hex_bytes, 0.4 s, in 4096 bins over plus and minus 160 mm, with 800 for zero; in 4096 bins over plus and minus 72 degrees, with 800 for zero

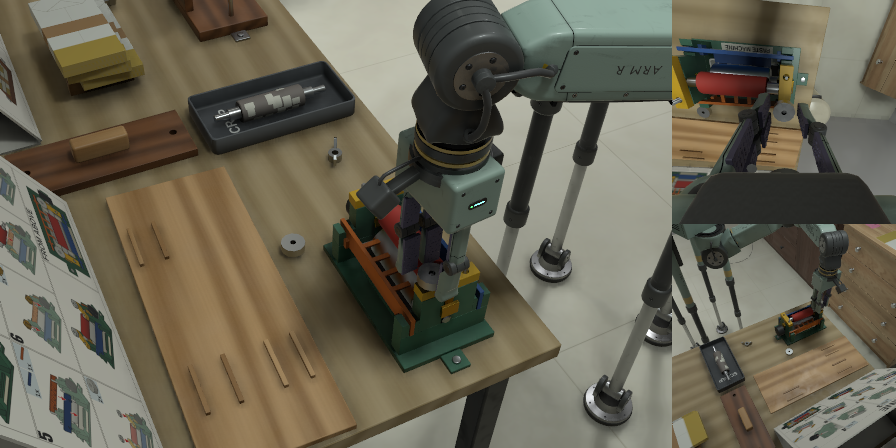R 106 612 540, 0 100 0, 51 0 -86, 35. Camera 1514, 2 72 70, 100 -2 0

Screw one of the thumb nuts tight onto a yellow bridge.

8028017FA8018022BEB63
